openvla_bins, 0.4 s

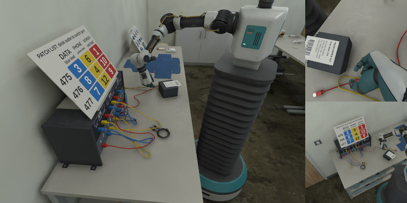R 5 -132 1238, 40 25 88, 13 94 -33, 14, tips 15 26 124, 15 67 125, 6 43 74, -10 40 66, -21 39 60. Base. Camera 683, 0 -81 -58

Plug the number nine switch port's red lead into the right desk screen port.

128 98 163 100 112 82 37 128 128 128 128 128 128 128 128 128 128 128 128 128 128 128 128 128 128
